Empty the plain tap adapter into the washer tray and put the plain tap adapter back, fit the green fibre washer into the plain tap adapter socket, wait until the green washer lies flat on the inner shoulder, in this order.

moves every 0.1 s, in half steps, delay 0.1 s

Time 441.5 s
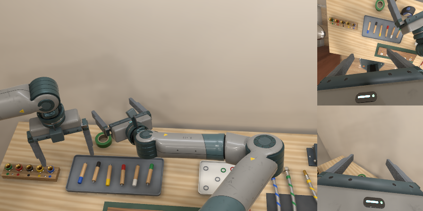C548 R444784502455532583589512544128e556750425 L419761436500600500597500524128e340693403

R526570488481528482500e456488531
R528562487483526483500e458490527
R526550486487524484500e463490525
R526542486489522485500e471488521
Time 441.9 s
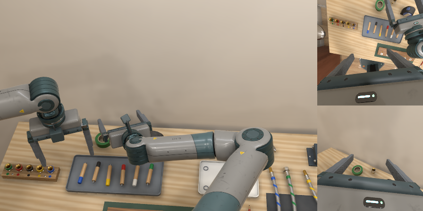C548 R449795500471544585596507529128e550748429 L419760436500600500597500524128e340693403

R524534488492518488500e472492517
R521526489493516489500e477492515
R519518490495512490500e481494512
R512512492496508492500e484496509
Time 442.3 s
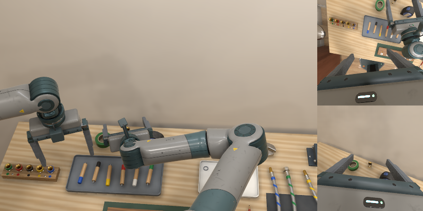C548 R453800499482549585598502519128e546747431 L419761436500600500597500524128e340693403

R508506495498506495500
hold
R501500496
hold
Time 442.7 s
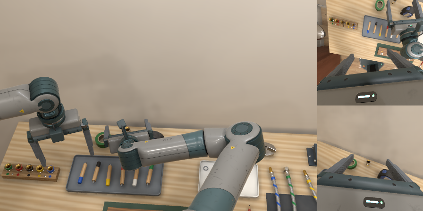C548 R454802498485550585599500517128e545746432 L419761436500600500597500524128e340693404

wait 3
R498496495
R498494495
hold
hold
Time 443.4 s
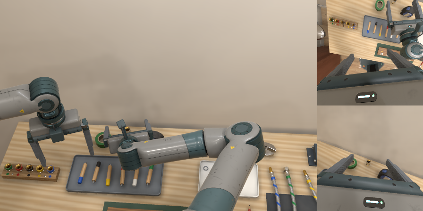C548 R454801498485550585599500517128e545746432 L419761436500600500597500524128e340693404

hold
R495516507500500500460
R494534517500500500460
R491552524500500500460
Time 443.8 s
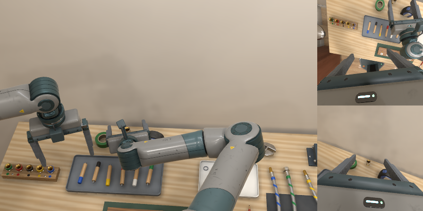C548 R453803499485550585599500517088e545748432 L419760436500600500597500524128e340693404

R489556528500500500460
R489558528500500500469
R491554531
R491548535
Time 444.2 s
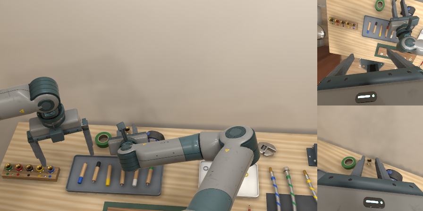C548 R452813504486550585599500516039e541753433 L419761436500600500597500524128e340693404

R490540539
R493530536
R492520527
R494508515
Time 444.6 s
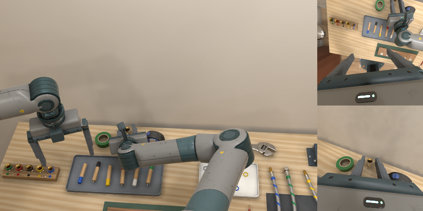C548 R451820511486550585599500517039e538756433 L419761436500600500597500524128e340693404

hold
hold
R501496498500500500479
hold
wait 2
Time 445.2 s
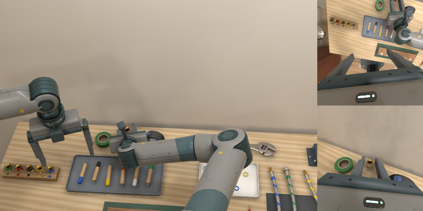C548 R451820512486550585599500517039e537756433 L419761436500600500597500524128e340693404

hold
hold
hold
hold
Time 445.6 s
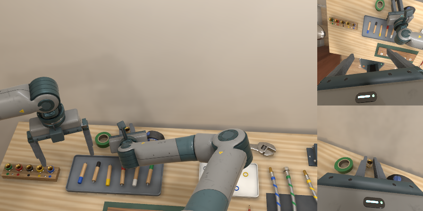C548 R451820512485550585599500517024e537756433 L419761436500600500597500524128e340693404

R499494497
R501474496
R504448495
R507426494e516458504
R508416490e518448504
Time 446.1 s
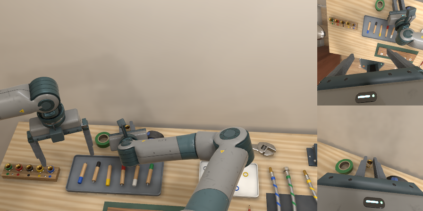C548 R451814511485550585599500517024e539752434 L419761436500600500597500524128e340693404

R510414491
R517416489
R538430478501502503500
R563448464500506504500
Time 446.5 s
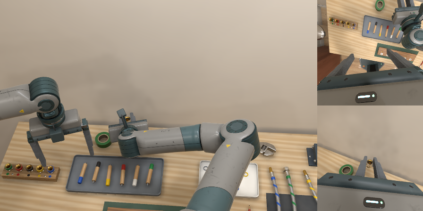C548 R454800510486550585599501516024e544744433 L419761436500600500597500524128e340693403

R592470449500510506500
R611484439499512508500
R619494434501512509500
R622496432501512509500
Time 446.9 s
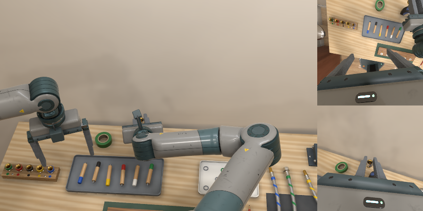C548 R471797501488550586599505511024e559743424 L419760436500600500597500524128e340693403

R624498431501512509500
R624498431499514508500e596488410
R624498431498514510500e592480404
R622498431498514510500
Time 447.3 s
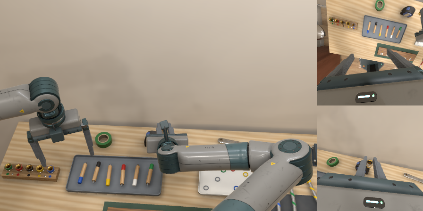C548 R492797489492549587599510503024e576741408 L419760436500600500597500524128e340693403

R622498431498514510500
R624498431499512508500
R624496431499512508500
R624496431501512509500
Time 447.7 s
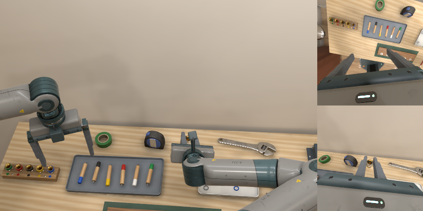C548 R513797478495550587599516496024e590737388 L419761436500600500597500524128e340693403

R624498431500514511500
R622502432498514510500
R614520436499512508500
R603542441499510508500
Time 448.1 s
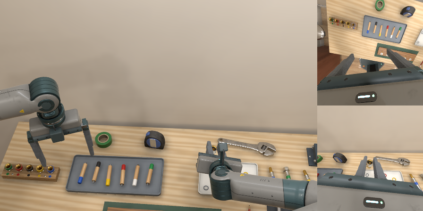C548 R533798467499550587597522489024e599732366 L419760436500600500597500524128e340693403

R587570451500510506500
R570586460
R552584468499506504500
R539570476
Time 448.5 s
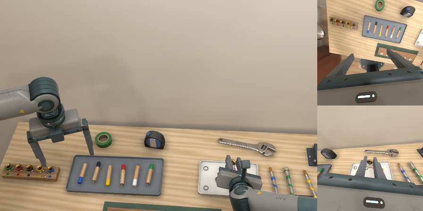C548 R546811460501550587596525484024e601730358 L419761436500600500597500524128e340693403

R522544482
hold
hold
hold
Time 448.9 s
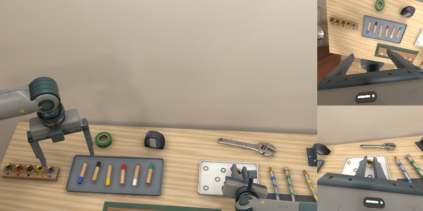C548 R549817458502550586595526483024e601730359 L419761436500600500597500524128e340693403

hold
R501498498500524539500
R501496498500546579500
R499496497502564608500e501510496 Le504500501
R499496497503570618500
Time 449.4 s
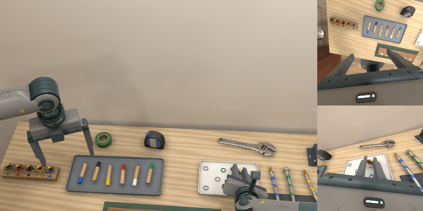C548 R549817458502550586582549470024e601730358 L419761436500600500597500524128e340693403

R498496499504572621500
R499498497501570622500
R499498497501570622500
R499498497500570624500
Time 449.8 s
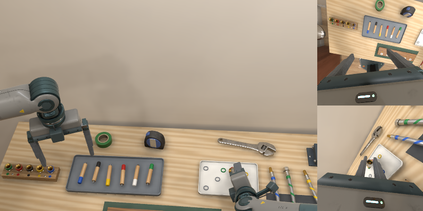C548 R549817458502550587516585450024e601732358 L419761436500600500597500524128e340693403

R499496497502572625500
R499496497502572625500e500510496
R498496499501572622500
R499498497501572622500
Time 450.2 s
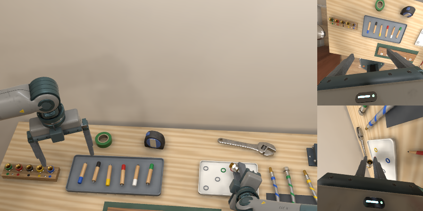C548 R549817458502550587438569462024e601733357 L419761436500600500597500524128e340693403

R498496499501572622500
R499498497502572625500e499510491
R499498497502570625500
R499496497503566618500
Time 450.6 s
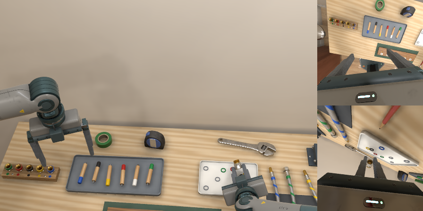C548 R549817458502550586400509498024e601734355 L419760436500600500597500524128e340693403

R497498497501548584500
R497498497500526545500
R499496497500510517500
R499496497
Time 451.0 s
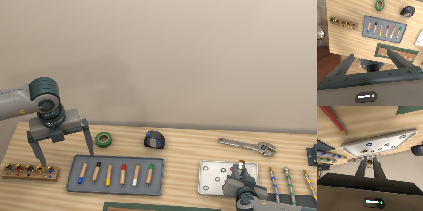C548 R549817458502550586409465522024e601735354 L419761436500600500597500524128e340693403

hold
R499496497502500501500
hold
hold
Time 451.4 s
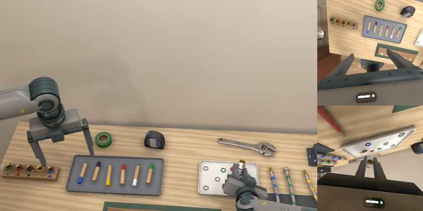C548 R549816458502550587410463523024e601735354 L419761436500600500597500524128e340693403

hold
R499498497500478461500
R499498497500456421500
R498498499498438390500
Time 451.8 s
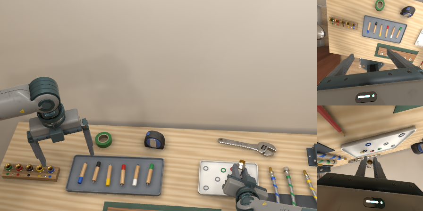C548 R549817458501550587405473517024e601734355 L419761436500600500597500524128e340693403

R498496499498432380500
R498496499499430378500
R499496497499430378500
R499498497499430378500e498496506
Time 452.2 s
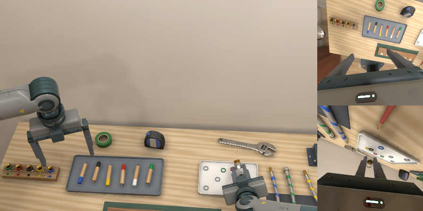C548 R549817458502550586410539479024e601733357 L419761436500600500597500524128e340693403

R499498497500430376500
R498496499500428376500
R499498497500428376500
R499496497500428376500
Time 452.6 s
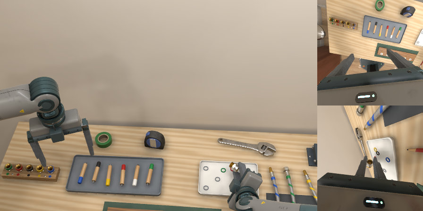C548 R549817458502550586470583453024e601732357 L419761436500600500597500524128e340693403

R499496497500428376500
R499496497500430376500
R499496497499430378500
R499496497499430378500
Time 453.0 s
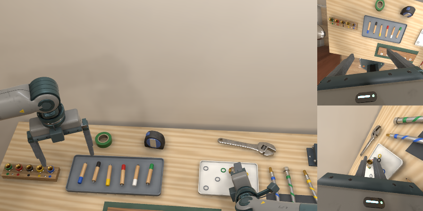C548 R549817458502550587550575456024e601731359 L419761436500600500597500524128e340693403

R496492499499432382500
R483472504500450415500e501498498
R470444512499470451500e500498496
R453414523500484478500e501498496
